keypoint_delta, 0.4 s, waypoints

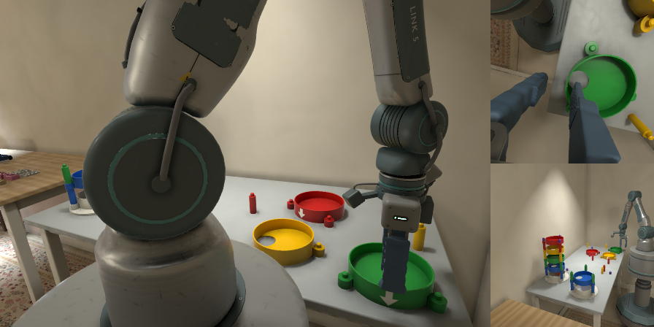R 235 321 403, 0 100 0, 44 0 90, 42. Base. Camera 397, -2 28 96, 100 6 0

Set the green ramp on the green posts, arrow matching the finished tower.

R496552494500501500500501500 B500500500
